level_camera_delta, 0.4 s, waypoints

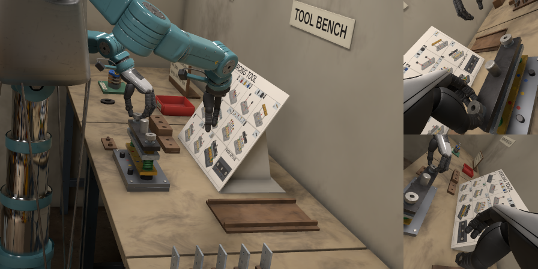R 79 474 1571, 0 100 0, 16 0 99, 39, tips 15 20 124, 24 74 125, 6 74 125. L -130 545 1821, 0 100 0, -97 0 23, 22, tips 15 -28 124, 24 -65 125, 6 -65 125. Base. Camera 1520, 4 31 95, 99 -12 0

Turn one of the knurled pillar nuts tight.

R465507516500448500499t500500500i500500500m500500500 L500500500500500500485t501489497i499506498m501506498
